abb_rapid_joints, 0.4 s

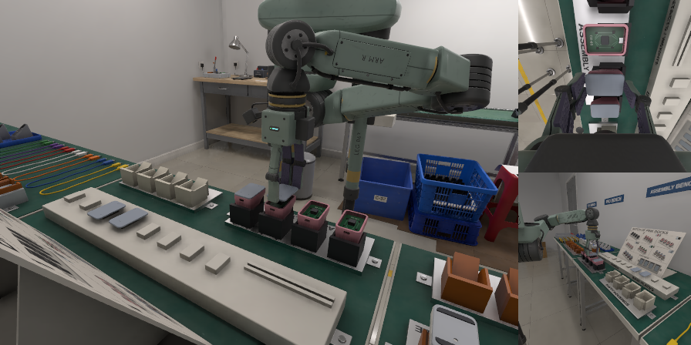R joints -66 103 70 124 67 98 40, 589 5 73, 0 0 -100, 97 -22 0, 63. Torso joints 618. Base. Camera 1068 118 309, -87 -29 -39, -32 95 1
MoveAbsJ [-66.1,103.3,69.6,124.4,67.2,98.5,40.4], vmax, fine, tool0;
g_MoveTo 63.0;
Set_torso [618.1];
Set_base [0.0,0.0,0.0];

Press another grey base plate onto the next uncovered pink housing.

MoveAbsJ [-65.6,102.6,71.2,125.3,68.6,97.4,39.7], vmax, fine, tool0;
g_MoveTo 53.3;
Set_base [0.1,0.0,0.0];
